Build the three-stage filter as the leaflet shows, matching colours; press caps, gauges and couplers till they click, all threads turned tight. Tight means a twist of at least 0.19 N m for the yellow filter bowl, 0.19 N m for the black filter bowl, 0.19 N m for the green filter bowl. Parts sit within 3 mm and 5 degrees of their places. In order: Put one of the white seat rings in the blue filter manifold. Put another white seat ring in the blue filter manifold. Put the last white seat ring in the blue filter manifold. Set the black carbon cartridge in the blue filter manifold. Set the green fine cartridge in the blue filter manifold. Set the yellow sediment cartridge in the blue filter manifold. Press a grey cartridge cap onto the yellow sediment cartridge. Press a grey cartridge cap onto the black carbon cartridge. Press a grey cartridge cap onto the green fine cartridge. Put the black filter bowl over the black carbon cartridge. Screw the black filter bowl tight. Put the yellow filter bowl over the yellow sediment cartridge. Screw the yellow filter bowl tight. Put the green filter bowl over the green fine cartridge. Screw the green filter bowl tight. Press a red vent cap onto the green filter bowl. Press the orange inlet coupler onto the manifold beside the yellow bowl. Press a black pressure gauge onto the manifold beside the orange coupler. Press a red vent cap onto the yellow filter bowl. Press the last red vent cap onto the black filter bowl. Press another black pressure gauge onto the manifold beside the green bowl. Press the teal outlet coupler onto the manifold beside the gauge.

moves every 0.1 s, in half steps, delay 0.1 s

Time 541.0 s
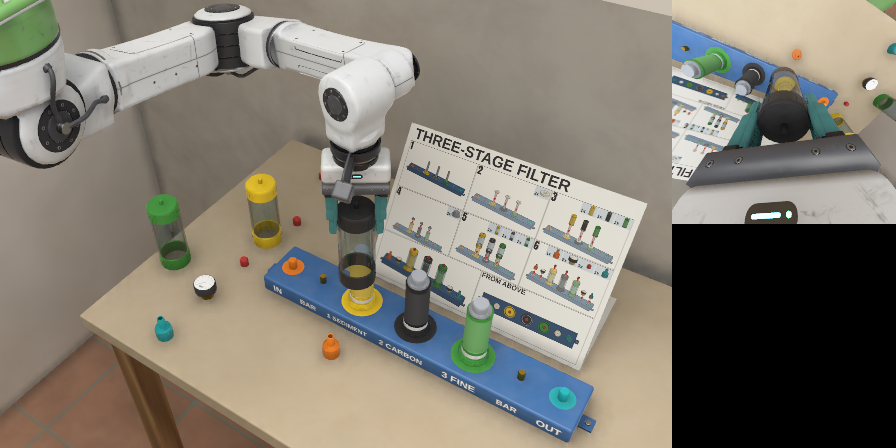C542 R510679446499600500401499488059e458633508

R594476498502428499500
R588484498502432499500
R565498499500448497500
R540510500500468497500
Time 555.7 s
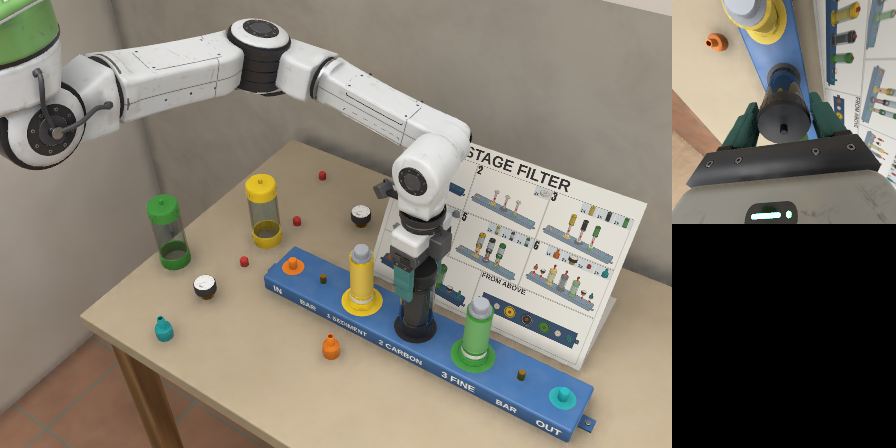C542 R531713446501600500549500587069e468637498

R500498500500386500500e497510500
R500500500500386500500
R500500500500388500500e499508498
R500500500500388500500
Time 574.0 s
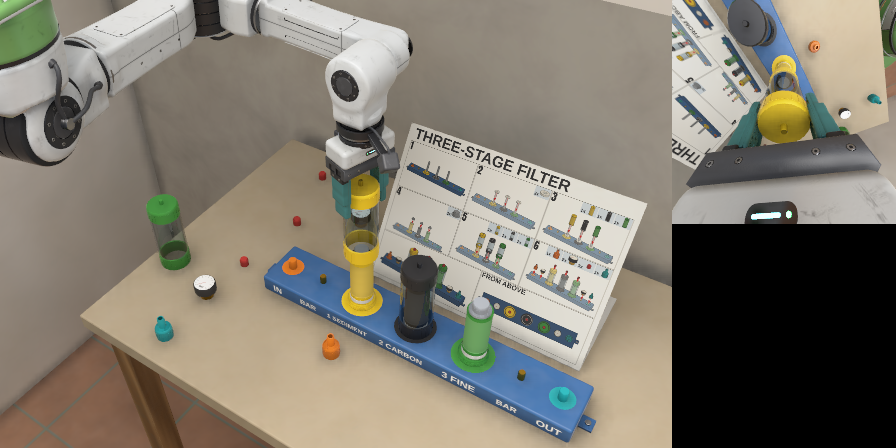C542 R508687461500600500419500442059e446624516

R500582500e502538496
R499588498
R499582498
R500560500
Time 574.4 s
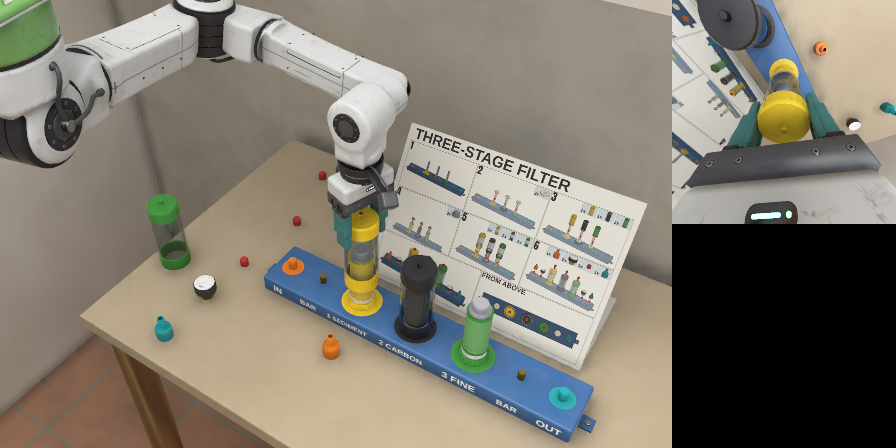C542 R508705462500600500419500442059e446633515

R500538500
R500522500
R500516500500508500500e503500497
R500508500500548500500e504490499
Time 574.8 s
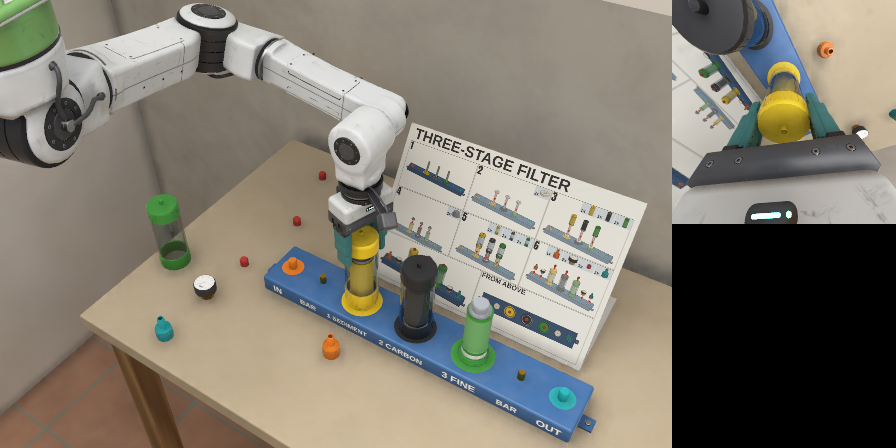C542 R508711461500600500418500443059e446637514

R500502500500592500500e506482500
R500502500500614500500
R500502500500620500500e504482502
R500502500500620500500e506480500
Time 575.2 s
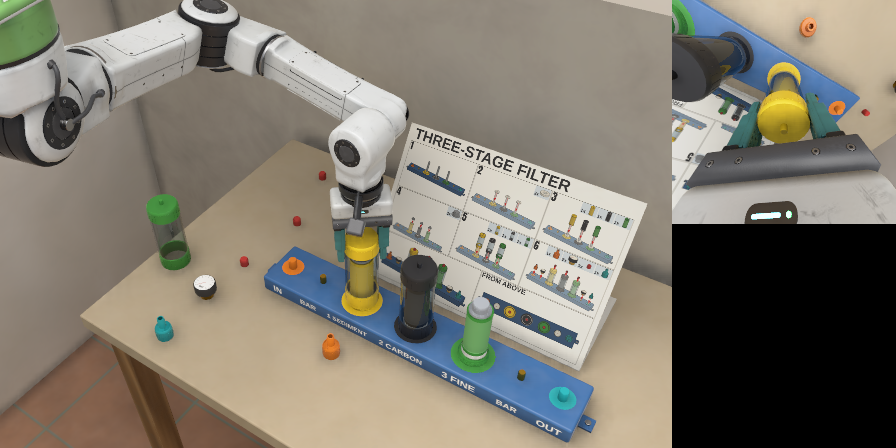C542 R508711461500600500401500515059e447633514

R501502502500620500500
R501502502500620500500e506482500
R500502500500620500500
R500502500500620500500e507480499
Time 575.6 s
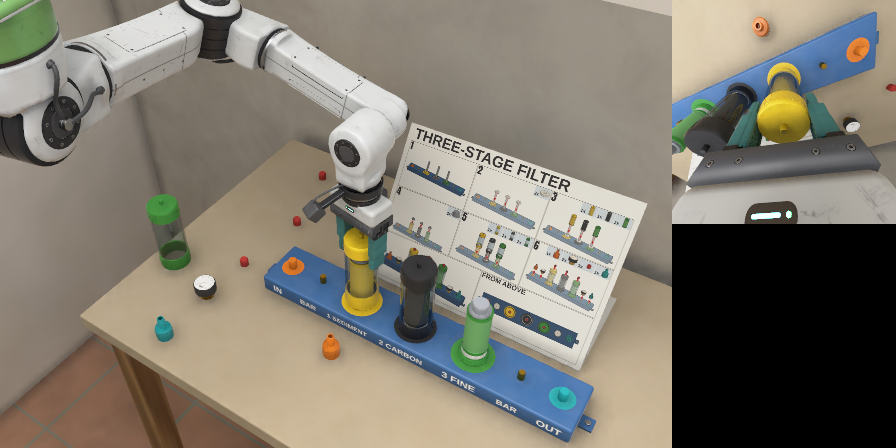C542 R508711461500600500448500585059e449630514

R501502502500620500500
R501502502500620500500e503486500
R500502500500620500500e503488500
R500502500500620500500e503488500
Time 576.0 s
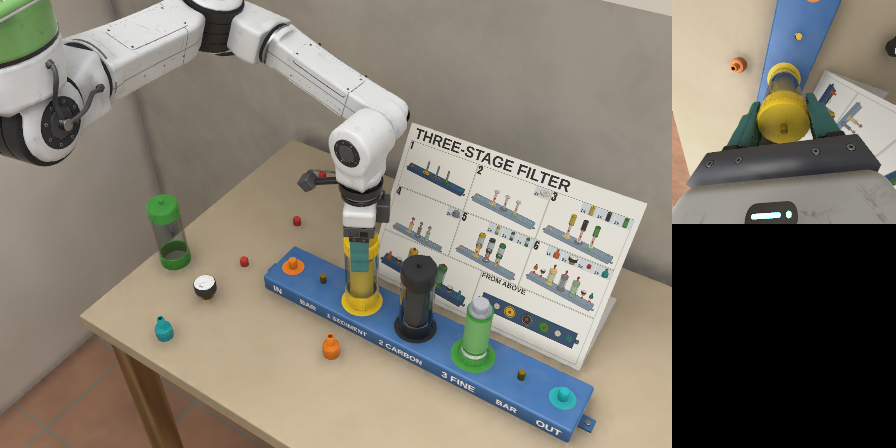C542 R508711462500600500532500595059e450626514

R500502500500620500500e503488500
R500502500500620500500e503488500
R500502500500620500500e504488499
R500502500500620500500
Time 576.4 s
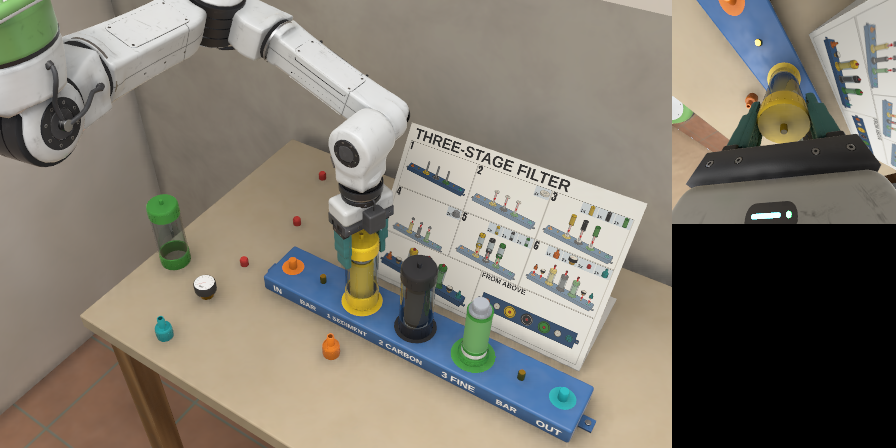C542 R508712462500600500593500536059e451624514

R500502500500620500500e506488498
R500502500500620500500
R500502500500620500500e503494497
R500502500500620500500
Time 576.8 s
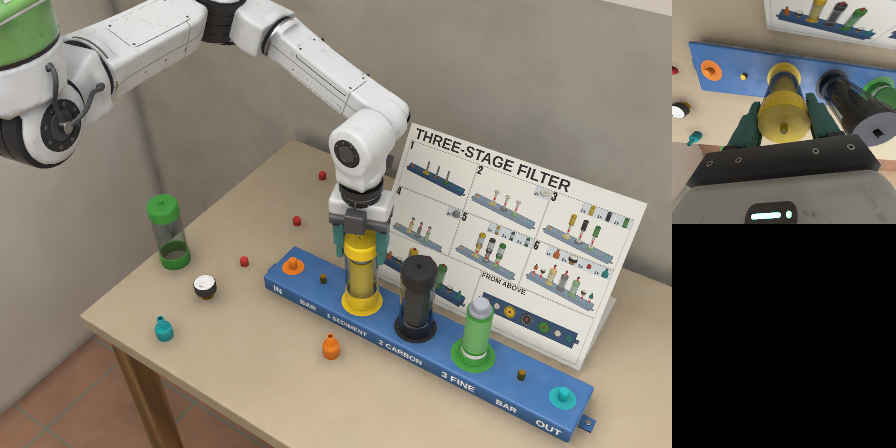C542 R508712462500600500587500451059e452622513

R500502500500620500500e506488498
R500502500500620500500
R500502500500620500500e503492500
R500502500500620500500
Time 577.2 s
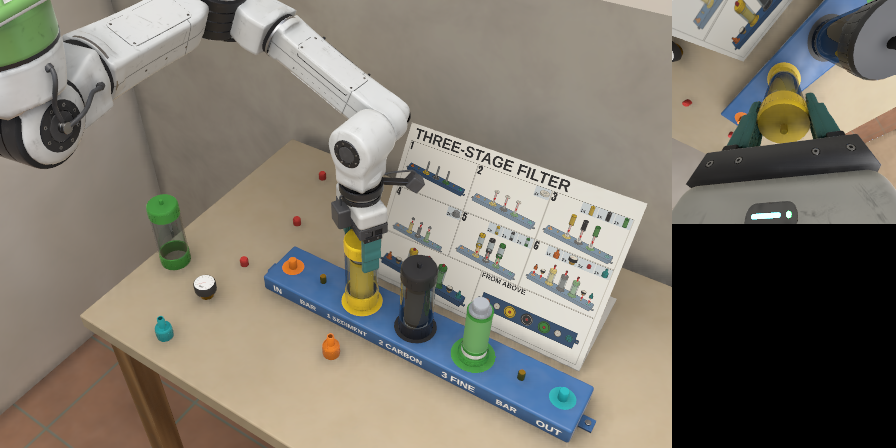C542 R508712462500600500518500402059e453620513

R500502500500612500500e503492500
R500502500500570500500
R500502500500526500500
hold
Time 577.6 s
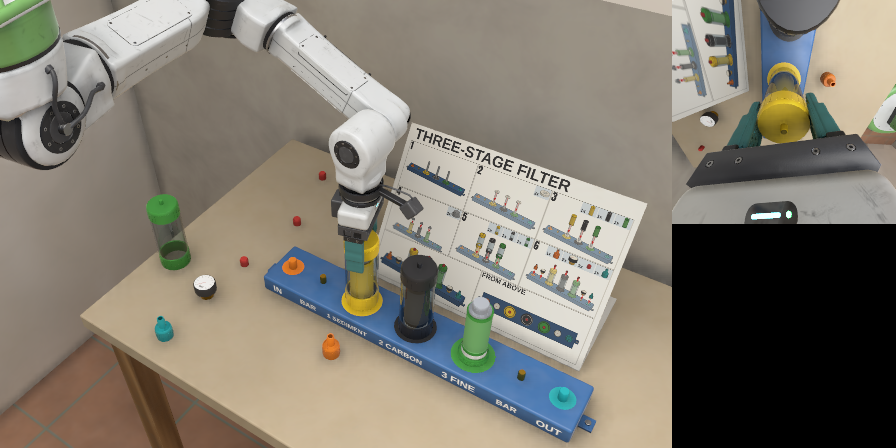C542 R508712461500600500465500406059e453619513

hold
R500502500500500500510
R500502500500500500509
hold
R500502500500498500500
hold
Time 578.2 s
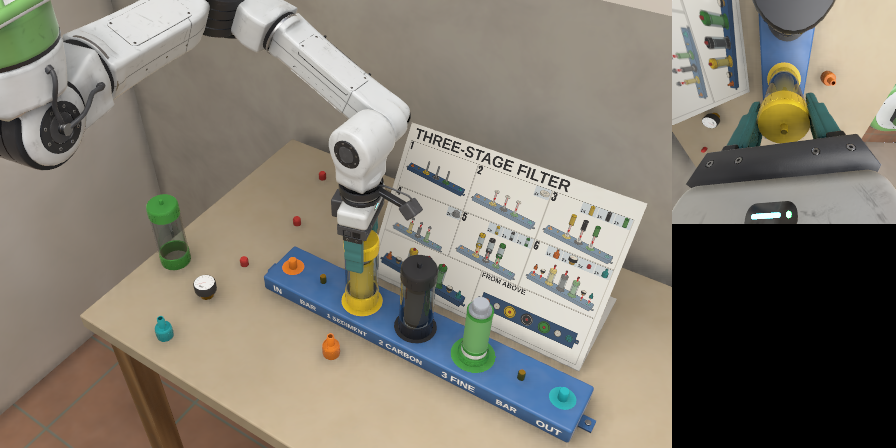C542 R508712462500600500465500406068e453619513

hold
R500498500500492500500
R500498500500450500500
R500498500500406500500e495502504
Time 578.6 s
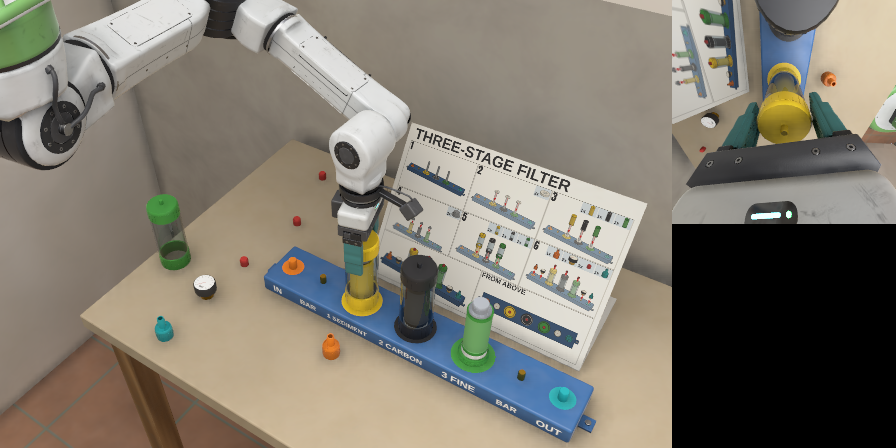C542 R508712462500600500471500404068e453620513

R500500500500384500500
R500500500500380500500e496506501
R500500500500380500500
R500498500500380500500e497504503
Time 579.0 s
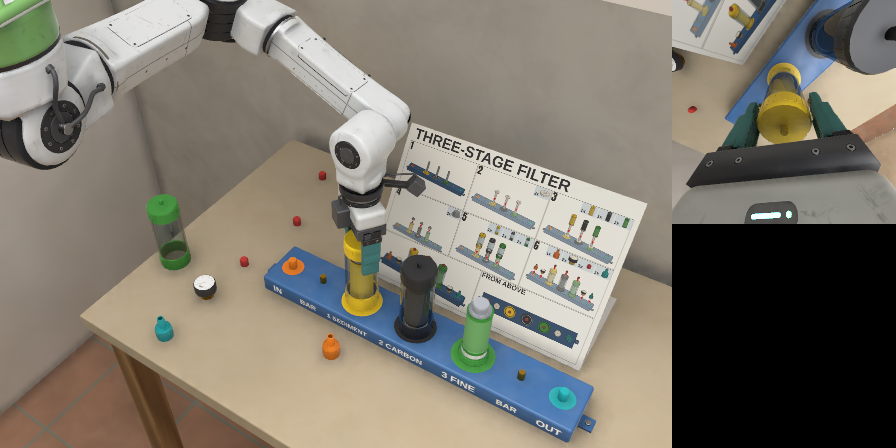C542 R508712462500600500552500414068e452621513

R499500498500380500500
R500496500500380500500e496504501
R500496500500380500500
R500502500500380500500e498508501
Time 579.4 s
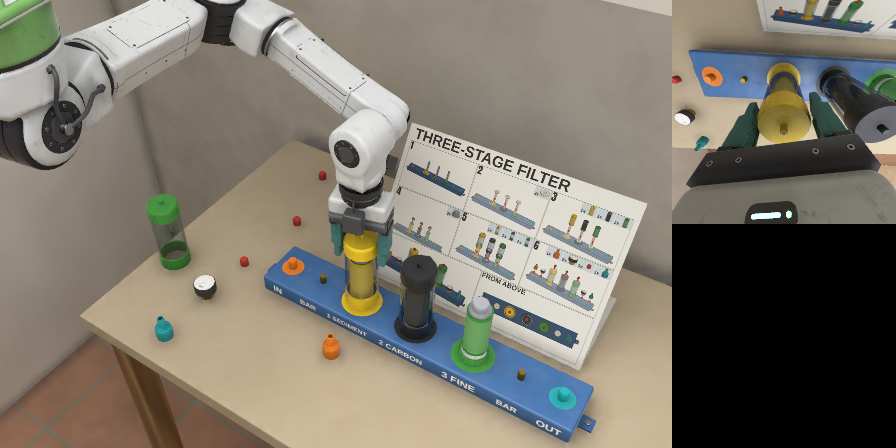C542 R508711462500600500599500485068e451623514

R499502498500380500500
R499498498500380500500e500506500
R500496500500380500500
R500500500501380502500
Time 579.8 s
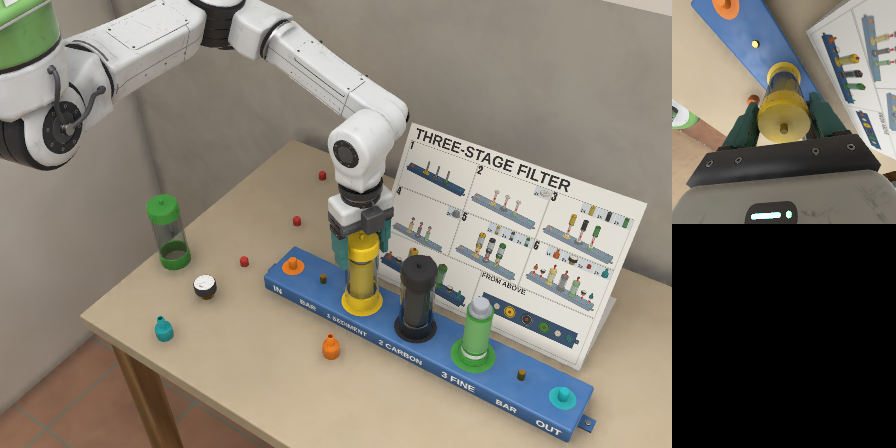C542 R508712462501600500574500567068e450625514

R500500500500378500500e497512500
R500500500500378500500
R498500501500380500500e496510501
R500500500500380500500
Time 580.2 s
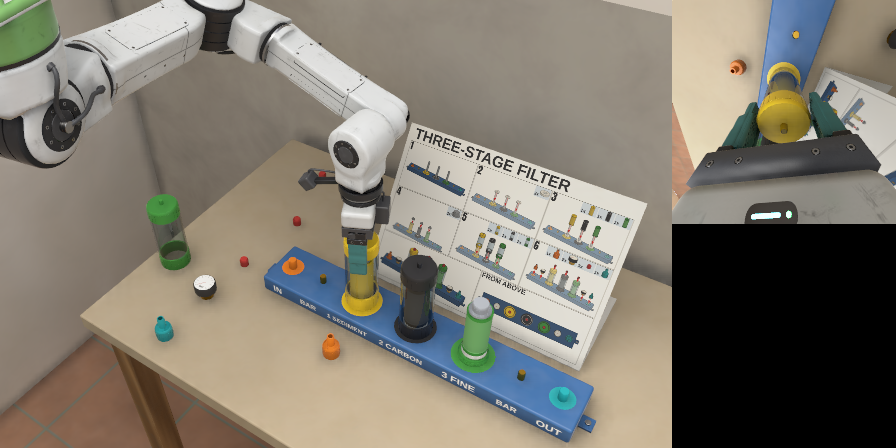C542 R508712462500600500495500600068e450628514

R500498500500380500500e491518502
R500500500500380500500e491518502
R500500500500380500500e496512501
R499500498500380500500
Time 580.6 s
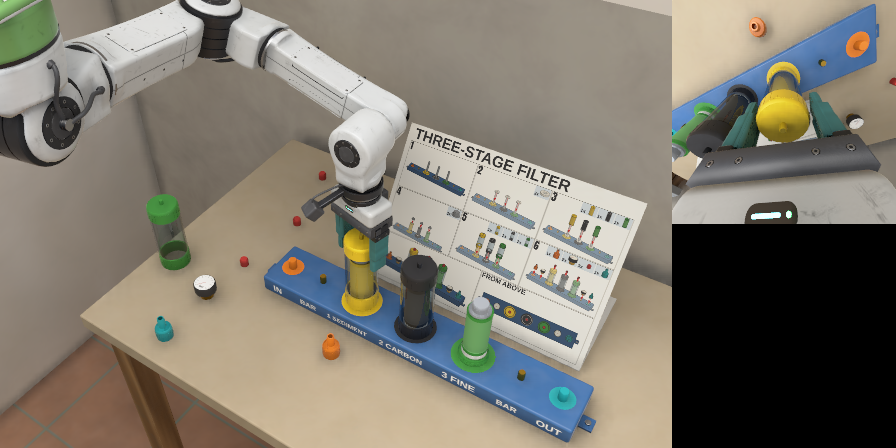C542 R508712462500600500420500560068e448631514

R499498498500380500500e494518500
R500500500500380500500
R500500500500380500500e492522499
R500500500500388500487
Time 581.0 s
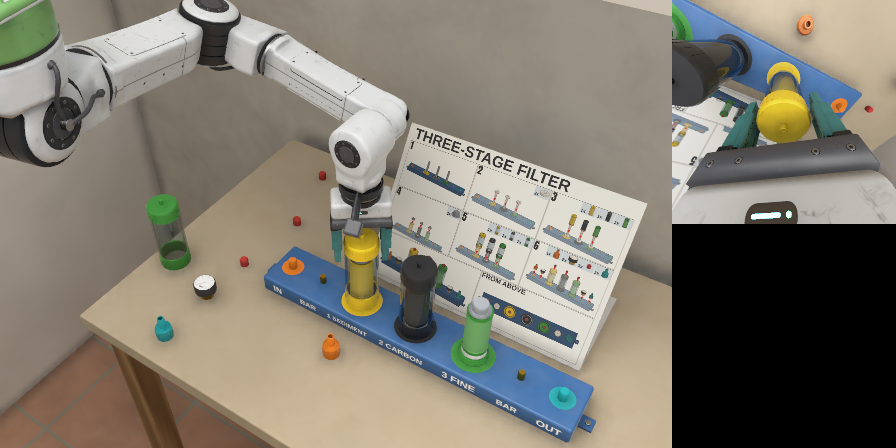C542 R508712462500600500403500476068e447636514

R500500500500428500500
R500500500
hold
R500498497502500499500
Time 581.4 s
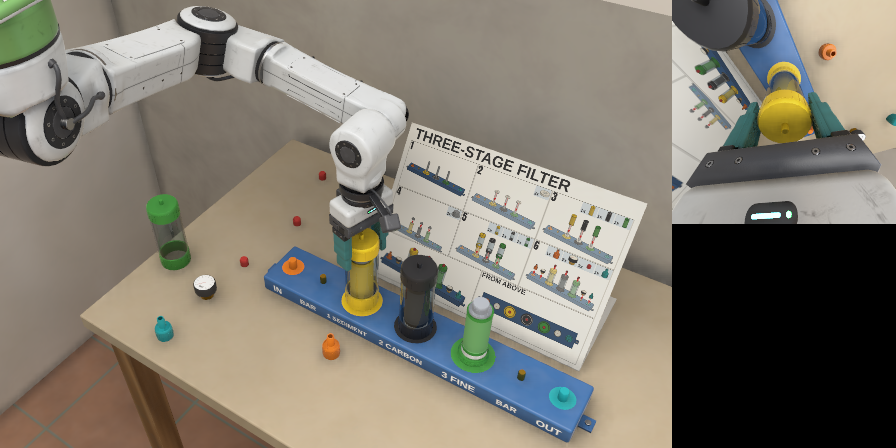C542 R508712462499600500422499438059e446638514

Re501494502
R500498500500508500500
R500500500500546500500e504486502
R500500500500588500500
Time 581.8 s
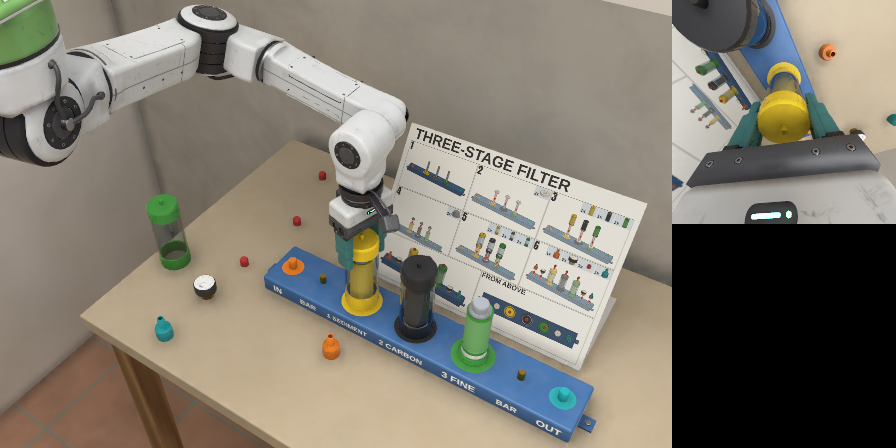C542 R508712462500600500418500442058e447637514

R500500500500608500500e507476502
R500500500500612500500
R500500500500612500500e506480500
R500500500500614500500
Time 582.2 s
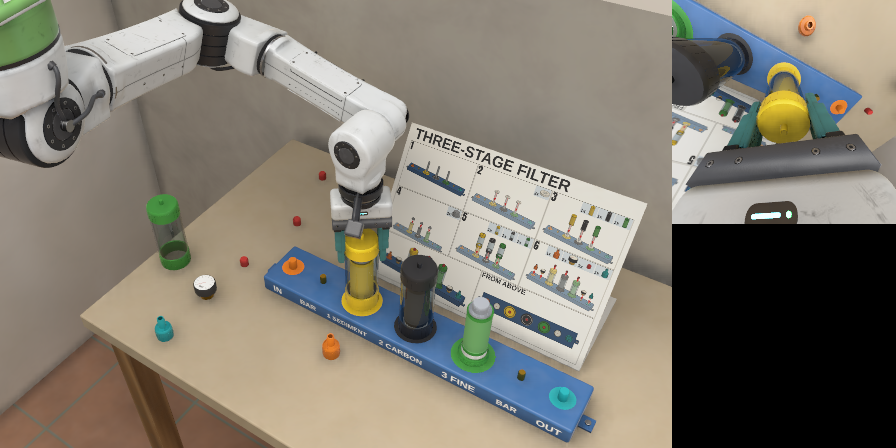C542 R508712462500600500401500516058e448632514

R500500500500614500500e507480499
R500500500500612500500
R500500500500612500500
R500500500500614500500e503486500
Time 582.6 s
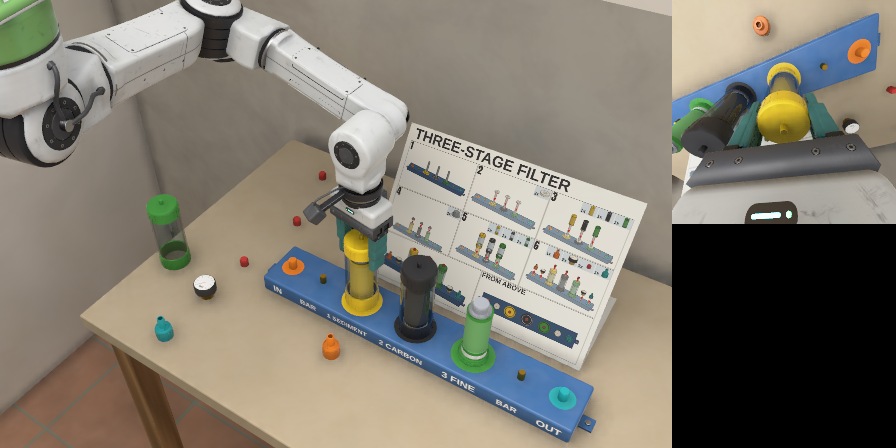C542 R508712462500600500445500584058e449629514

R500500500500614500500
R500500500500612500500e509480498
R500500500500612500500
R500500500500614500500
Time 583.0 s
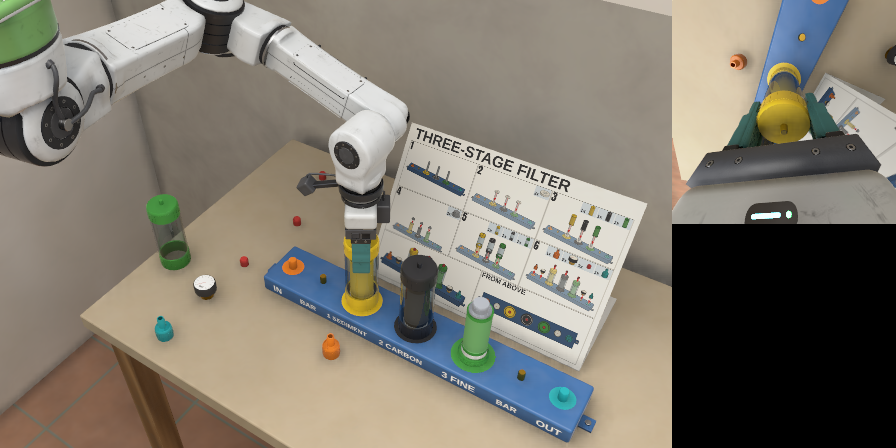C542 R508712461500600500525500597058e450626514

R500500500500614500500e506486498
R500500500500612500500
R500500500500612500500
R500500500500614500500e503488500
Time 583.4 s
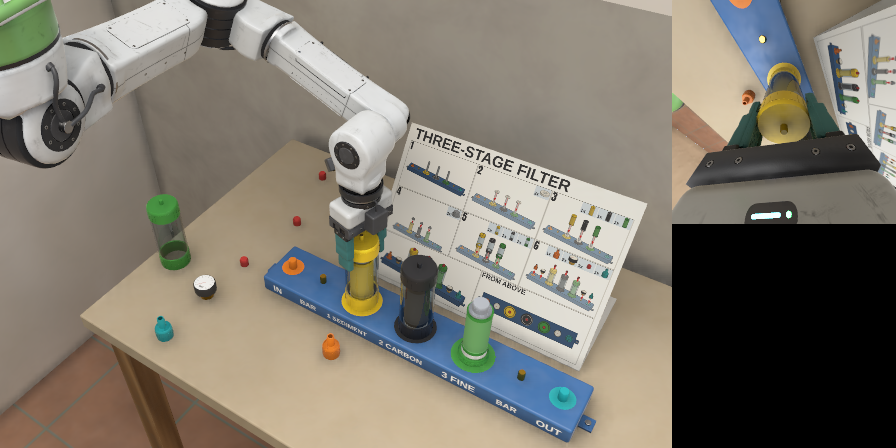C542 R508712461500600500588500547058e451624514

R500500500500614500500
R500500500500614500500e503490497
R500500500500612500500
R500500500500612500500e504490499
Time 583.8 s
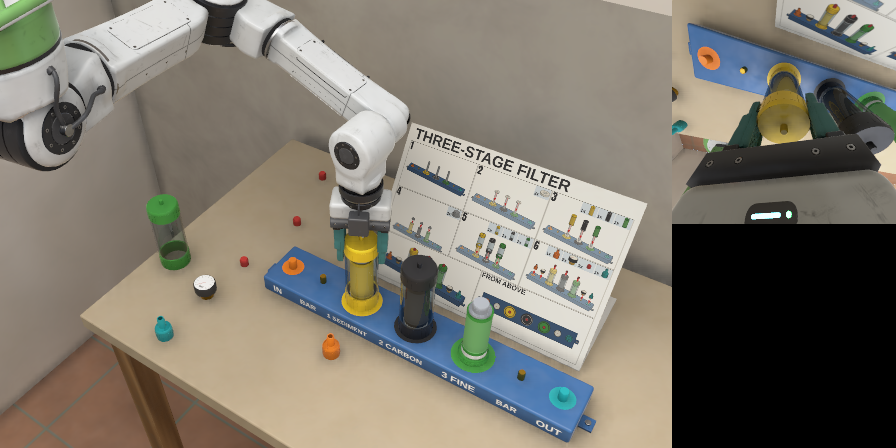C542 R508713461500600500594500467058e452622513

R500500500500614500500
R500500500500614500500e502492499
R500500500500612500500
R500500500500612500500e504488499
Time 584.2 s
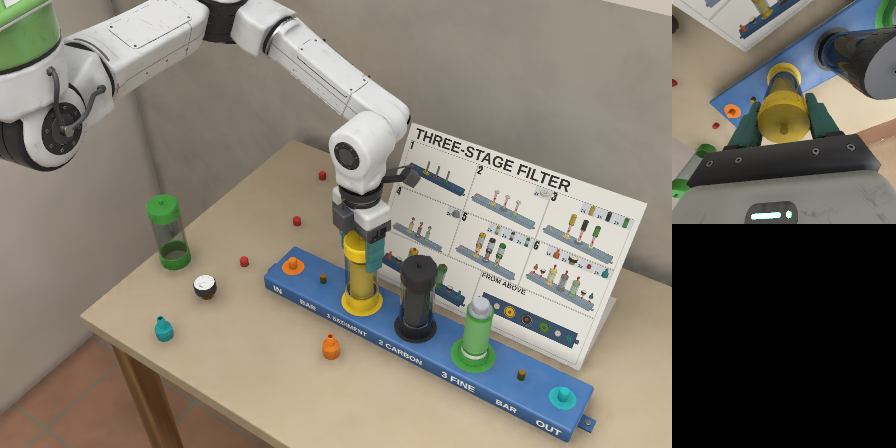C542 R508713462500600500539500408058e453621513

R500500500500614500500
R500500500500606500500e501492502
R500500500500568500500
hold
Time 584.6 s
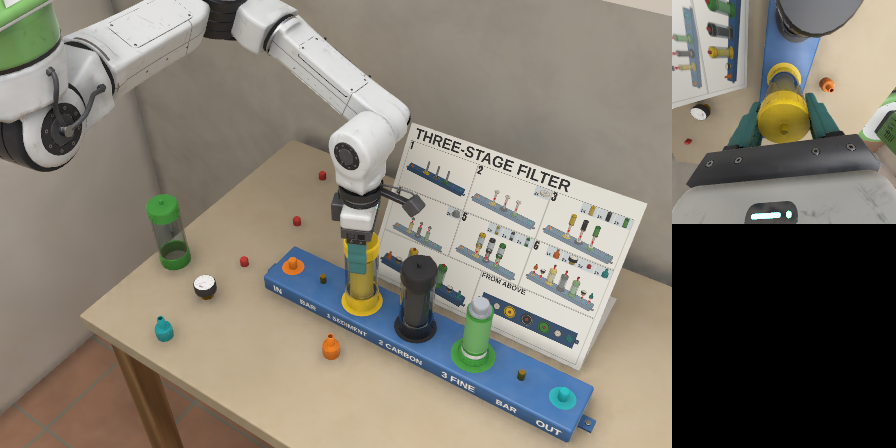C542 R508713462500600500464500407058e453619512

hold
hold
R500498500500500500510
hold
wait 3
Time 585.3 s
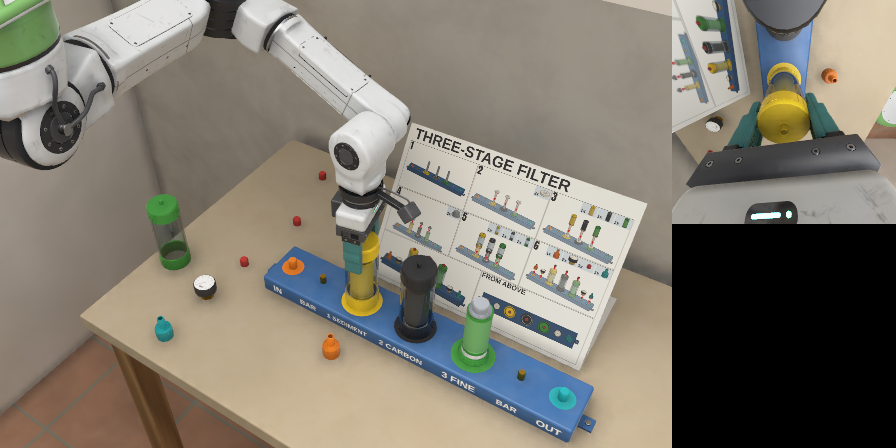C542 R508713462500600500459500409061e453619512

R500500500
R500500500500474500500
R500500500500432500500
R500500500500400500500e497502503
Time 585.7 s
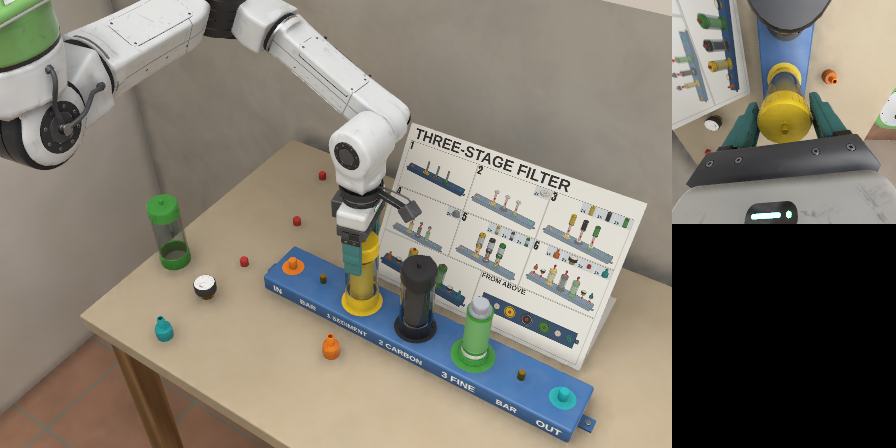C542 R508713462500600500473500404068e453620513

R500500500500388500500
R500500500500386500500e498502501
R499500498500388500500
R499498498500388500500
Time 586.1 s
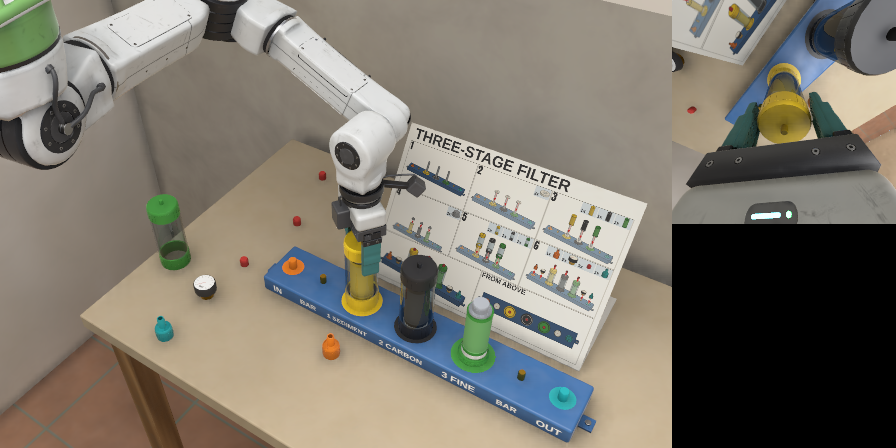C542 R508713462500600500551500414068e452621513

R500498500500388500500e496508501
R500500500500386500500
R500500500500386500500e500502500
R498502501500388500500
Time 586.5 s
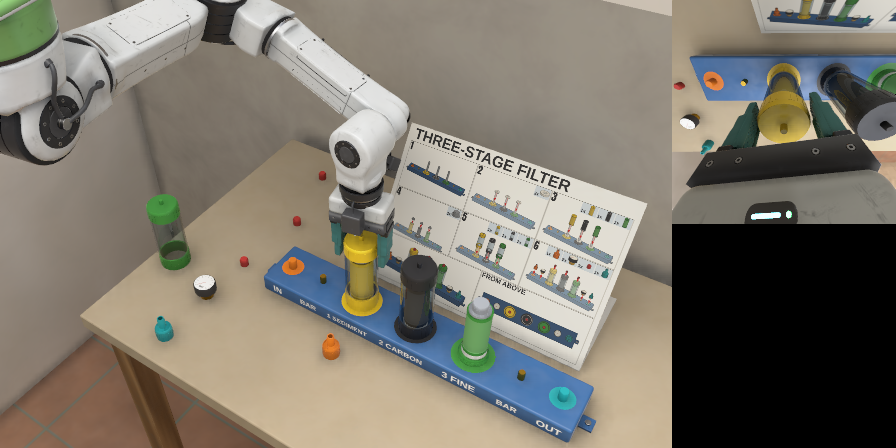C542 R508713461500600500598500479068e452623513

R500498500500388500500
R499498498500388500500e496510501
R500500500500388500500
R500498500500386500500e497510500
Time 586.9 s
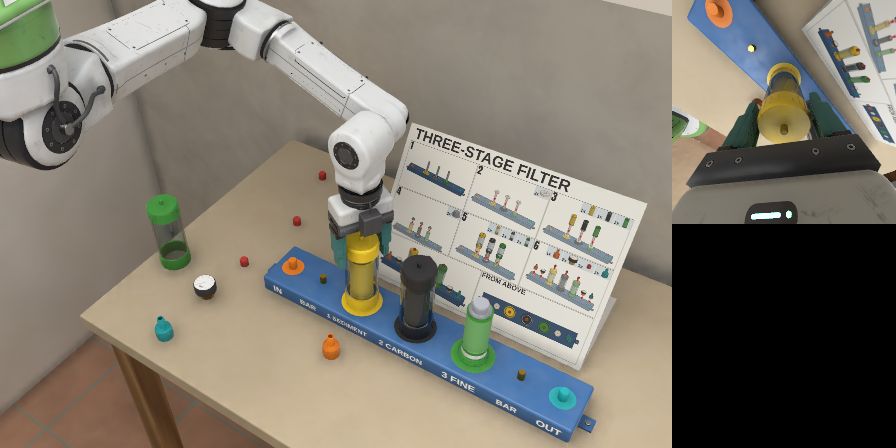C542 R508713462500600500582500557068e450625514

R499500498500386500500e499512498
R500500500500388500500e502506499
R500500500500388500500
R500498500498388501500
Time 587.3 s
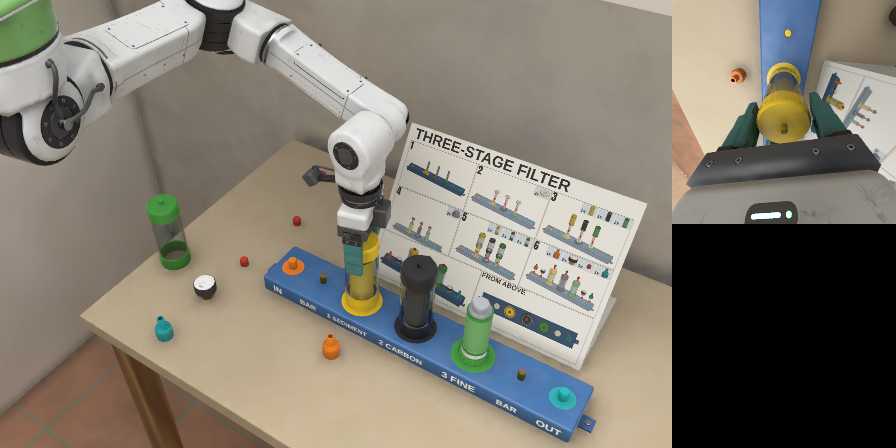C542 R508713462500600500513500599068e450627514

R500496500500386500500e493514501
R500502500500386500500e497508500
R502500499500388500500
R499500498500388500500
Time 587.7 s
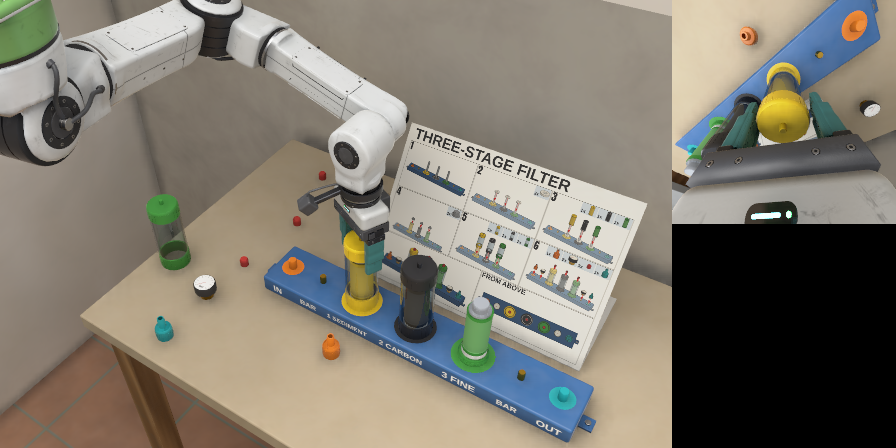C542 R508713462500600500436500576068e449630514

R500498500500388500500e493518501
R500500500500388500500
R500500500500386500500e494518500
R499500498500386500500
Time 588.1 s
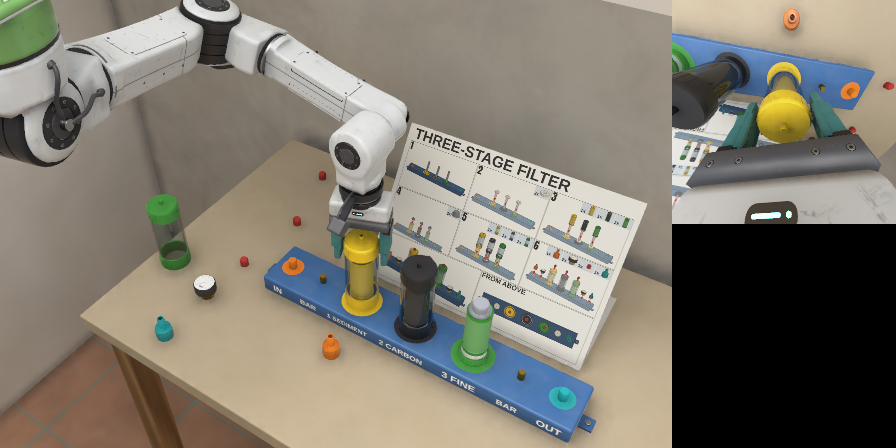C542 R508713462500600500400500505068e447635514

R500498500500388500500e494516500
R500500500500412500487
R500500500500456500500
R499500498500488500500
